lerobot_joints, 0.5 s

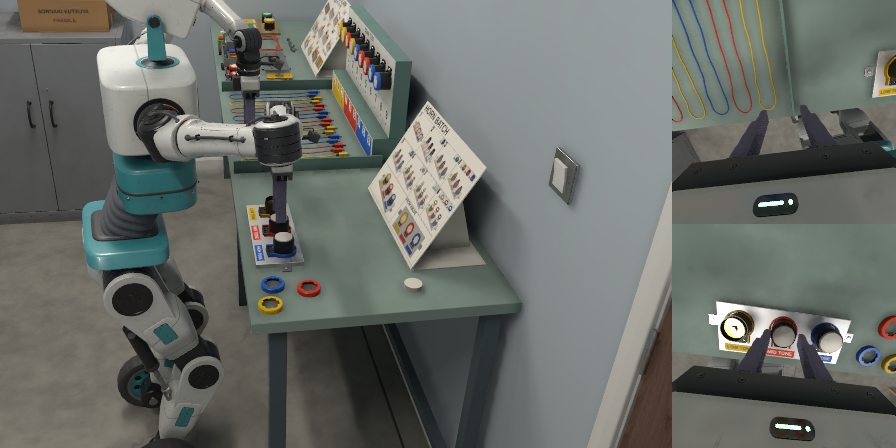R joints 113 53 -112 135 97 -78 87, 317 -194 69, 0 0 -100, -14 -99 0, 50. L joints 137 47 -126 130 -65 73 -118, 330 194 131, 0 0 -100, -13 -99 0, 60. Torso joints 343. Base. Camera -80 -1683 937, 30 81 -50, 95 -32 5
{"right_j1.pos": 112.8, "right_j2.pos": 52.9, "right_j3.pos": -112.3, "right_j4.pos": 134.8, "right_j5.pos": 97.1, "right_j6.pos": -78.1, "right_j7.pos": 86.7, "right_grip.pos": 39, "left_j1.pos": 136.7, "left_j2.pos": 47.2, "left_j3.pos": -126.2, "left_j4.pos": 130.0, "left_j5.pos": -65.3, "left_j6.pos": 72.8, "left_j7.pos": -118.4, "left_grip.pos": 47, "t1.pos": 343.1, "forward.pos": 0.0, "left.pos": 0.0, "turn_left.pos": 0.0}

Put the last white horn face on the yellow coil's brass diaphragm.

{"right_j1.pos": 114.8, "right_j2.pos": 61.9, "right_j3.pos": -113.3, "right_j4.pos": 124.0, "right_j5.pos": 98.9, "right_j6.pos": -82.8, "right_j7.pos": 63.9, "right_grip.pos": 46, "left_j1.pos": 136.8, "left_j2.pos": 47.2, "left_j3.pos": -126.2, "left_j4.pos": 130.0, "left_j5.pos": -65.3, "left_j6.pos": 72.8, "left_j7.pos": -118.4, "left_grip.pos": 47, "t1.pos": 342.8, "forward.pos": 0.0, "left.pos": 0.0, "turn_left.pos": 0.0}
